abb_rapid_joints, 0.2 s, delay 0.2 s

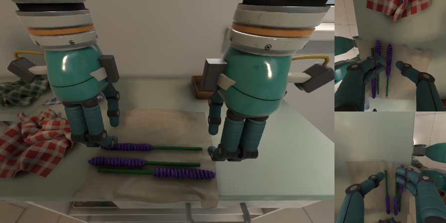R joints 79 47 -80 124 76 -82 -85, 322 -86 871, 1 0 -100, -100 1 -1, 25, tips 0 -22 145, 12 20 146, -12 20 146. L joints 101 49 -107 120 -93 59 89, 347 108 866, -1 0 -100, 100 -2 -1, 24, tips 0 21 145, 12 -20 146, -12 -20 146. Torso joints 486. Base. Head 0 42. Camera 192 0 1050, 74 0 -67, 0 -100 0
T_ROB_R: MoveAbsJ [79.3,47.1,-80.0,124.2,76.1,-82.3,-85.2], vmax, fine, tool0;
T_ROB_R: g_MoveTo 24.7;
T_ROB_R: Set_thumb [0.0,-21.7,145.0];
T_ROB_R: Set_index [11.5,20.2,146.4];
T_ROB_R: Set_middle [-11.5,20.0,146.3];
T_ROB_L: MoveAbsJ [101.4,49.1,-106.6,119.8,-93.1,58.9,88.7], vmax, fine, tool0;
T_ROB_L: g_MoveTo 24.0;
T_ROB_L: Set_thumb [0.0,21.0,145.0];
T_ROB_L: Set_index [11.5,-20.1,146.1];
T_ROB_L: Set_middle [-11.5,-20.1,146.5];
Set_torso [486.3];
Set_base [0.0,0.0,0.0];
Set_head [-0.1,42.0];

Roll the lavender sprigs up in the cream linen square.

T_ROB_R: MoveAbsJ [79.3,47.1,-80.0,124.6,76.0,-82.4,-84.8], vmax, fine, tool0;
T_ROB_R: g_MoveTo 24.8;
T_ROB_R: Set_thumb [0.0,-21.8,145.0];
T_ROB_R: Set_index [11.5,19.8,146.3];
T_ROB_R: Set_middle [-11.5,20.1,146.2];
T_ROB_L: MoveAbsJ [101.6,49.6,-106.6,120.5,-93.1,59.0,89.1], vmax, fine, tool0;
T_ROB_L: g_MoveTo 24.2;
T_ROB_L: Set_thumb [0.0,20.3,144.8];
T_ROB_L: Set_index [11.5,-20.3,146.1];
T_ROB_L: Set_middle [-11.5,-20.2,146.4];
Set_base [-2.1,0.0,0.0];
